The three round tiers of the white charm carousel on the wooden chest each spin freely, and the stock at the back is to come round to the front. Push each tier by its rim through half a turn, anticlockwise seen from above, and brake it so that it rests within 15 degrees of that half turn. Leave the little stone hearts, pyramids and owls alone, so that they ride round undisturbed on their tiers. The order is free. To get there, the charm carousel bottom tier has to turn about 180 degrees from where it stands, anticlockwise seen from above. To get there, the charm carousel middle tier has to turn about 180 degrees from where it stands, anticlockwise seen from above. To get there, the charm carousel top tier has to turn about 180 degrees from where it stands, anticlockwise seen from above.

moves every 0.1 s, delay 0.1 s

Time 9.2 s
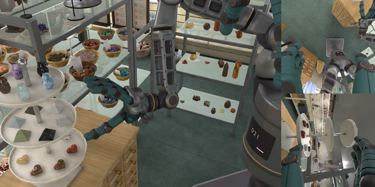C535 R448659450414480454517402510202t500380732i537617735m500617735r463617735e530577539 L560563384500600500468500595202t500620732i537383734m500383734r463383734e670503388

R461498531500493501500
R458498524500493500500t500502500
R455498517500493500500
R455497510500494500500
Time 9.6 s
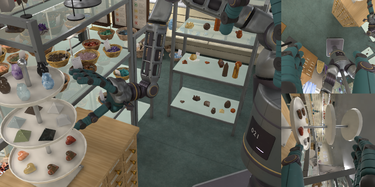C535 R435659463419479445517402512202t500380732i537617735m500617735r463617735e532576548 L560563384500600500469500595202t500620732i537383734m500383734r463383734e670503388

R456497503500495500500
R461497498499495500500
R468498494499496500500
R478498492499498499500
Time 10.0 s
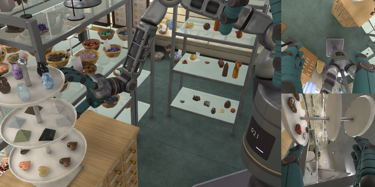C535 R413659467427479435516402513202t500381732i537617735m500617735r463617735e530582549 L560563384500600500469500595202t500620732i537383734m500383734r463383734e670503388

R486497492499499499500t500500501
R494497493
R499498495
hold
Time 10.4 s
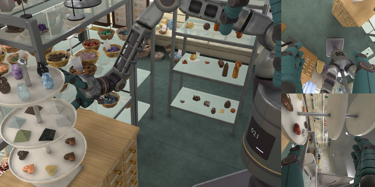C535 R405659466429480432516402513202t500381732i537617735m500617735r463617735e529586547 L560563384500600500469500595202t500620732i537383734m500383734r463383734e670503388

Rt500499500
Rt500499499
hold
R502498496t500499499
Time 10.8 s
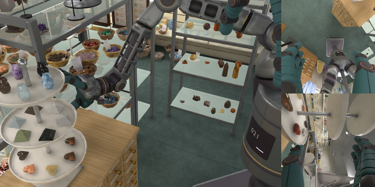C535 R405659466428480433516402512202t500381733i537617735m500617735r463617735e529586546 L560563384500600500468500595202t500620732i537383734m500383734r463383734e670503388

R501498499
R501498503
R502498509t500499499
R506497514498501500500
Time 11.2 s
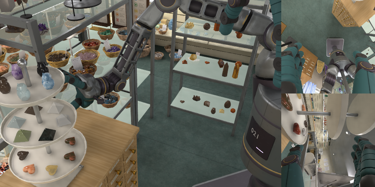C535 R405659466428480433515402513202t500381732i537617735m500617735r463617735e529586547 L560563384500600500468500595202t500620732i537383734m500383734r463383734e670503388

R518494518499503500500
R532491518500505500500t500500501
R543486512500506500500t500500501
R550485502499505501500
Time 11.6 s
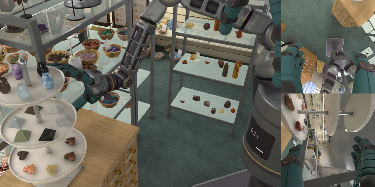C535 R413657474424480438515402513202t500380732i537617735m500617735r463617735e532581551 L560563384501600500468500595202t500620732i537383734m500383734r463383734e670503388

R551483492499505501500t500501500
R550483486500505501500 L501499499
R548481479500505501500
R547481474499505502500
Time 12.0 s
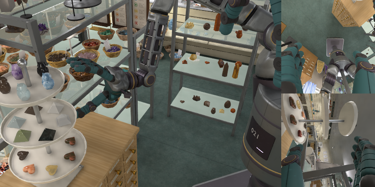C535 R434651471419481445516402511202t500381732i537617735m500617735r463617735e537568554 L560563384501600500468500595202t500620732i537383734m500383734r463383734e669503388

R544480469499505502500
R540479463499505502500e498492476
R535478459499506501500
R532479455499506501500
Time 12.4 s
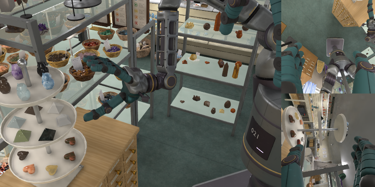C535 R452644458414480452517402510202t500381732i537617735m500617735r463617735e539561548 L560563384501600500469500595202t500620732i537383734m500383734r463383734e669503388

R527478452499506501500
R521479450500506502500
R515479448500506502500
R509480447500506501500
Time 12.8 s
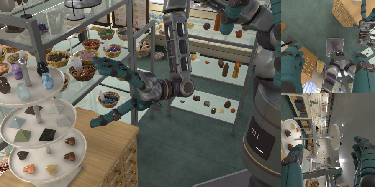C535 R461636442411480460518402508202t500381732i537617735m500617735r463617735e538558534 L560563384500600500468500595202t500620732i537383734m500383734r463383734e669503388

R503481447499506500500
R498481447499506500500
R492482449500506501500
R486483451500506501500e497511463
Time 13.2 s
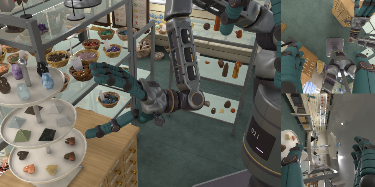C535 R461628417407479470520402507202t500381732i537617735m500617735r463617735e536559516 L560563383500600500468500595202t500620732i537383734m500383734r463383734e669503388

R477485456500506500500e497513468
R471486462500505499500
R467489472500504500500
R467492483500503500500
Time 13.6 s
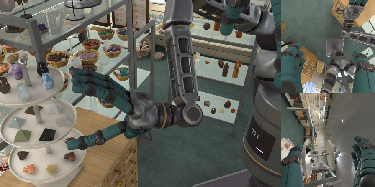C535 R452623401405479478521402505202t500381732i537617735m500617735r463617735e536564500 L560564383500600500468500595202t500620732i537383734m500383734r463383734e670503388

R473496496500502499500
R483496504
R490497510
R493497513
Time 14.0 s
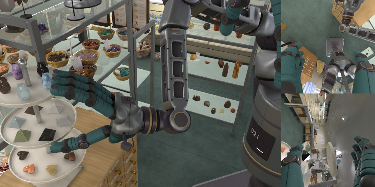C535 R440622396404479483521402504202t500381732i537617735m500617735r463617735e535567495 L560564383500600500468500595202t500620732i537383734m500383734r463383734e670503388

R495499511
R496499510
R496498508
R496498507
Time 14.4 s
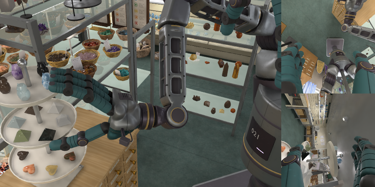C535 R438622399404480481520402506202t500381732i537617735m500617735r463617735e535566499 L561563383500600500468500595202t500620732i537383734m500383734r463383734e670503388

hold
hold
R499498507
R501498509503501502500
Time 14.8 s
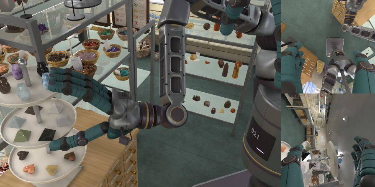C535 R438622399404480481519402507202t500381732i537617735m500617735r463617735e535566499 L560563383500600500469500595202t500620732i537383734m500383734r463383734e669503388

R507498514503500502500t500499500e499500508
R513498521503498502500
R518499531503496502500
R521498538502495503500t500501501
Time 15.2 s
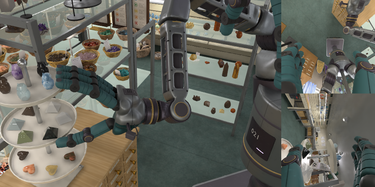C535 R442622403404481479518402506202t500379731i537617735m500617735r463617735e535564504 L560564383500600500469500595202t500620732i537383734m500383734r463383734e669503388

R519498545502494502500t500502501
R514498548502493502500
R508498551501493503500t500503501
R502498552501494503500
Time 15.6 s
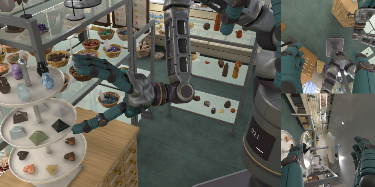C535 R451622421408481467517402508202t500379731i537617735m500617735r463617735e539554520 L561563383500600500469500595202t500620732i537383734m500383734r463383734e669503388

R495498552501494502500t500503501e509492544
R488497551500493502500e510494544
R481498549500492502500t500503501
R476498545500492502500
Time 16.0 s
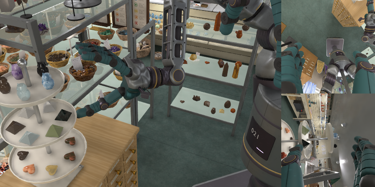C535 R449622442412481457517402509202t500380732i537617735m500617735r463617735e545548539 L560563384500600500469500595202t500620732i537383734m500383734r463383734e669503388

R469498540500492502500
R464498535500492501500
R460498529500492501500
R457497522500493501500
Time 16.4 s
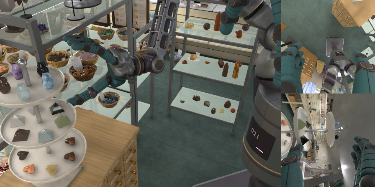C535 R436622457418480447516402511202t500381732i537617735m500617735r463617735e549547552 L560563384500600500469500595202t500620732i537383734m500383734r463383734e669503388

R456498514499493501500
R457498507499493501500
R462498500499494501500
R469497496499495500500
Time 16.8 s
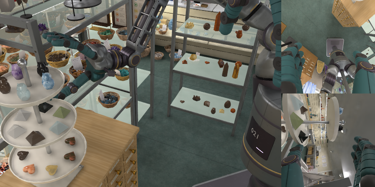C535 R417622463425480437516402512202t500381732i537617735m500617735r463617735e546554556 L560563384500600500469500595202t500620732i537383734m500383734r463383734e669503388

R478497494499497500500
R486497493
R494497494498500499500t500500501
R499497496t500499500
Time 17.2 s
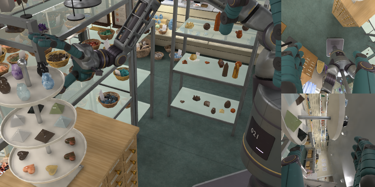C535 R407622462428480433516402513202t500382732i537617735m500617735r463617735e542560555 L560563384500600500468500595202t500620732i537383734m500383734r463383734e670503388

hold
hold
R503498496
hold
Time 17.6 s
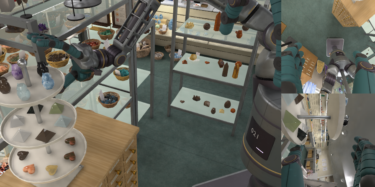C535 R406622462428480433515402513202t500381732i537617735m500617735r463617735e541561555 L560563384500600500468500595202t500620732i537383734m500383734r463383734e670503388

hold
R502498499t500499499
R501498503
R502497509499500500500
R506496514499501500500
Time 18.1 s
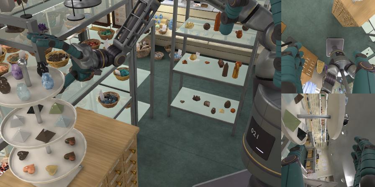C535 R406622463428480434515402514202t500381732i537617735m500617735r463617735e541561555 L560563384500600500468500595202t500620732i537383734m500383734r463383734e670503388

R519494518499503500500
R532491517500505500500
R543486510500506501500
R549482498500506501500
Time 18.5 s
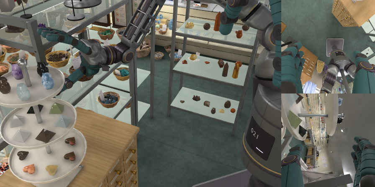C535 R415620471424480438516402513202t500380732i537617735m500617735r463617735e546555559 L560563384501600500468500595202t500620732i537383734m500383734r463383734e669503388

R551481488500507500500
R549480481500506500500
R547479475500506501500
R544478471499506501500
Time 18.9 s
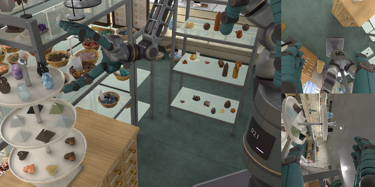C535 R433614467419480445516402511202t500380732i537617735m500617735r463617735e556542558 L560563384501600500468500595202t500620732i537383734m500383734r463383734e669503388

R540477465499506501500
R536477461500506501500
R531476456500506501500
R526476453500507501500
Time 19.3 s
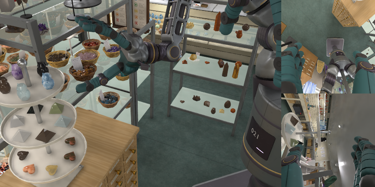C535 R450605454414480453517402510202t500380732i537617735m500617735r463617735e561533551 L560563384501600500469500595202t500620732i537383734m500383734r463383734e669503388

R520476450500507501500
R514477448500507501500
R507478448500507501500
R502479448500507501500e486508461
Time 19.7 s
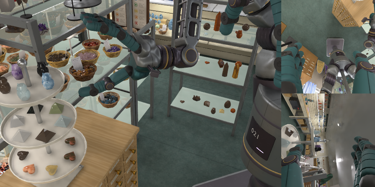C535 R458595431409479463519402508202t500380732i537617735m500617735r463617735e561530536 L560563383500600500468500595202t500620732i537383734m500383734r463383734e669503388

R495479449500506500500
R489481451500506500500
R481482455500506501500
R474485460500506501500
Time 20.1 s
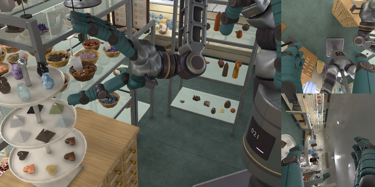C535 R455588413406480472520402506202t500380732i537617735m500617735r463617735e556533520 L560563383500600500468500595202t500620732i537383734m500383734r463383734e669503388

R468488471499506500500
R468491482499505500500
R475494495500502500500e490513491
R484496504500500500500
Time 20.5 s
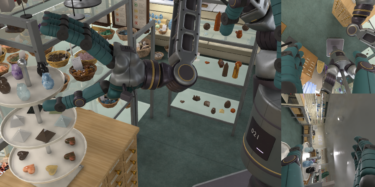C535 R440584399404479483521402504202t500380732i537617735m500617735r463617735e551540505 L560564383500600500468500595202t500620732i537383734m500383734r463383734e670503388

R490498511500499500500
R494498512
R495498511
R494498511
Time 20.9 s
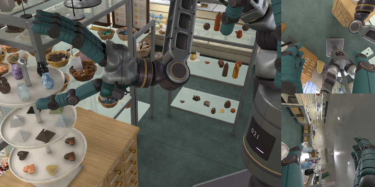C535 R437583401404479482520402505202t500380732i537617735m500617735r463617735e550541506 L561563383500600500468500595202t500620732i537383734m500383734r463383734e670503388

hold
hold
Rt500500501
R497499508 L501498503
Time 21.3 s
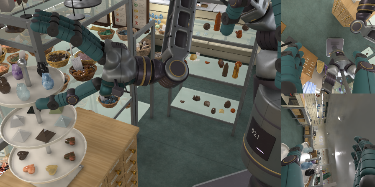C535 R436583402404480481519402507202t500380732i537617735m500617735r463617735e550540508 L561564383500600500468500595202t500620732i537383734m500383734r463383734e669503388

hold
R498498508t500501500
R500498509503501502500
R506498515504499502500
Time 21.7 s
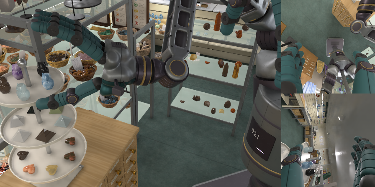C535 R436583403404481481518402507202t500380732i537617735m500617735r463617735e550540509 L561563383500600500469500595202t500620732i537383734m500383734r463383734e670503388

R512498522504498503500
R517498532503496503500t500502501 L501498503
R518498540503495502500
R515498548503494502500
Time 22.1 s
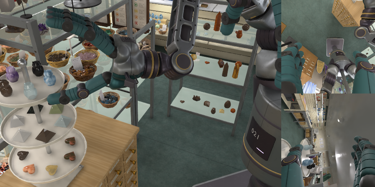C535 R442583408405480476518402508202t500380732i537617735m500617735r463617735e553535516 L561563383500600500469500595202t500620732i537383734m500383734r463383734e669503388

R510498552503493503500e517487544
R502498553502492503500e516491545 L500499502
R495498552501492503500
R487498550501492503500
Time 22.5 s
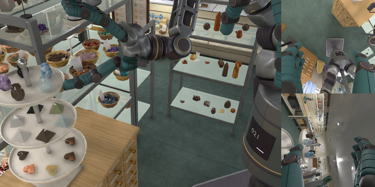C535 R448583427409481464517402509202t500380732i537617735m500617735r463617735e563527536 L561563383500600500469500595202t500620732i537383734m500383734r463383734e669503388

R481498548501492503500
R474498544501492503500
R468498539500492503500
R462498532499491502500
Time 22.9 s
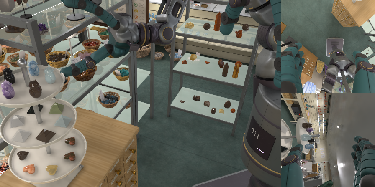C535 R440583448415481451516402510202t500380732i537617735m500617735r463617735e570525550 L560563384500600500469500595202t500620732i537383734m500383734r463383734e669503388

R458498525499491502500
R457498517499492502500t500503501
R458498509498492502500t500503500
R463498502498493502500
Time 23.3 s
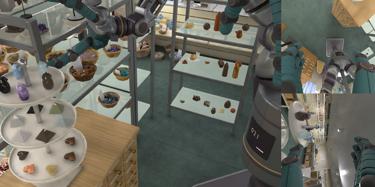C535 R425583458421481442515402511202t500381732i537617735m500617735r463617735e567531558 L560563384500600500469500595202t500620732i537383734m500383734r463383734e669503388

R469497497498494502500
R478497494498496501500
R487497494497498500500t500500501
R495497494t500499501
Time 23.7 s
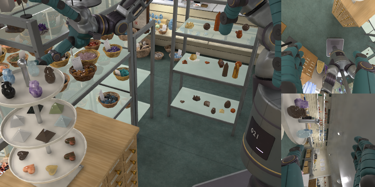C535 R410584459428481434515402512202t500383732i537617735m500617735r463617735e558540559 L560564384500600500469500595202t500620732i537383734m500383734r463383734e670503388

R499496495498500500500
Rt500499500
hold
hold
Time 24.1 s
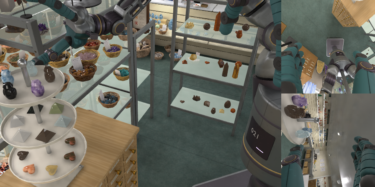C535 R408583458428480433516402512202t500381732i537617735m500617735r463617735e556542559 L560563384500600500468500595202t500620732i537383734m500383734r463383734e670503388

R502498499t500499499
R500498503
R498498508
R498498512
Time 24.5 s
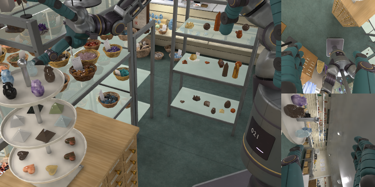C535 R407583459428480434515402513202t500381732i537617735m500617735r463617735e556542559 L560563384500600500468500595202t500620732i537383734m500383734r463383734e669503388

R501497515
R506496517 L502498500
R519493520
R533491522
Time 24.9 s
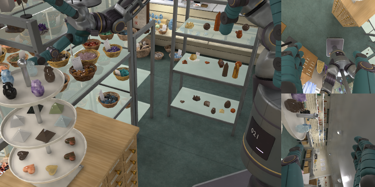C535 R407583465428480434515402514202t500381732i537617735m500617735r463617735e557542561 L560563384500600500469500595202t500620732i537383734m500383734r463383734e670503388

R543488524
R547488524
R548488523
R546488521
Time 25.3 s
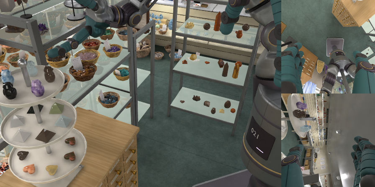C535 R426579477427480435515402514202t500381732i537617735m500617735r463617735e571531566 L561563384501600500468500595202t500620732i537383734m500383734r463383734e669503388

R540489519
R533491515
R521494509
R511497504
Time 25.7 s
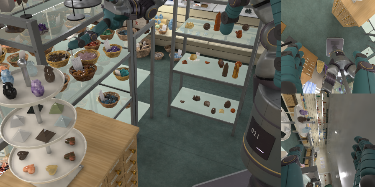C535 R442576484427480434515402513202t500380732i537617735m500617735r463617735e585522567 L560563384501600500468500595202t500620732i537383734m500383734r463383734e669503388

R504498501
hold
hold
hold
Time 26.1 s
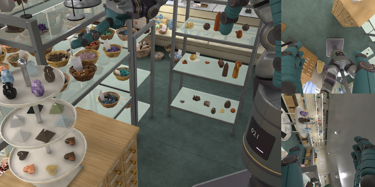C535 R443576485428480434515402514202t500380732i537617735m500617735r463617735e587521568 L560563384500600500469500595202t500620732i537383734m500383734r463383734e669503388

hold
R502498499
R502498498
R503498497
hold
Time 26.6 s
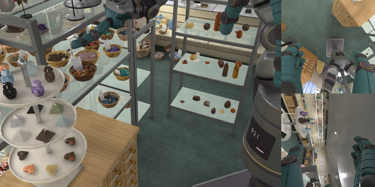C535 R443576485428480433515402514202t500380732i537617735m500617735r463617735e587521568 L560563384500600500468500595202t500620732i537383734m500383734r463383734e669503388

hold
hold
hold
hold
